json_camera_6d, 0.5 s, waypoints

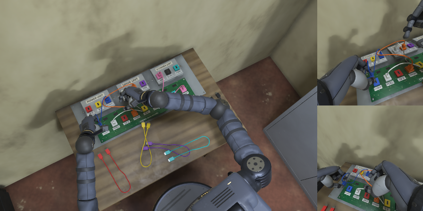R -159 -6 1366, -52 53 68, -47 -83 29, 14, tips 15 27 124, 15 67 125, 7 44 75, -10 41 66, -22 39 60. L -274 89 1428, 31 12 94, 50 82 -27, 3, tips 16 -34 124, 16 -59 125, 6 -45 62, -11 -42 56, -22 -42 51. Base. Camera 1489, 3 -35 -94
{"right": {"position": [-0.159, -0.006, 1.366], "rotation": [-0.718, 0.167, -0.676, -0.468, -0.834, 0.291], "gripper": 0.014, "thumb": [0.015, 0.027, 0.124], "index": [0.015, 0.067, 0.125], "middle": [0.007, 0.044, 0.075], "ring": [-0.010, 0.041, 0.066], "little": [-0.022, 0.039, 0.060]}, "left": {"position": [-0.274, 0.089, 1.428], "rotation": [0.810, -0.553, -0.195, 0.497, 0.823, -0.274], "gripper": 0.003, "thumb": [0.016, -0.034, 0.124], "index": [0.016, -0.059, 0.125], "middle": [0.006, -0.045, 0.062], "ring": [-0.011, -0.042, 0.056], "little": [-0.022, -0.042, 0.051]}, "base": [0.000, 0.000, 0.000]}

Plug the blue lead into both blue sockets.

{"right": {"position": [-0.125, 0.046, 1.402], "rotation": [-0.717, 0.170, -0.676, -0.474, -0.830, 0.294], "gripper": 0.013, "thumb": [0.015, 0.027, 0.124], "index": [0.015, 0.067, 0.125], "middle": [0.007, 0.044, 0.075], "ring": [-0.010, 0.041, 0.065], "little": [-0.021, 0.039, 0.059]}, "left": {"position": [-0.274, 0.098, 1.471], "rotation": [0.812, -0.555, -0.183, 0.500, 0.822, -0.272], "gripper": 0.000, "thumb": [0.019, -0.067, 0.108], "index": [0.023, -0.026, 0.106], "middle": [0.006, -0.045, 0.062], "ring": [-0.010, -0.042, 0.056], "little": [-0.022, -0.041, 0.051]}, "base": [0.000, 0.000, 0.000]}
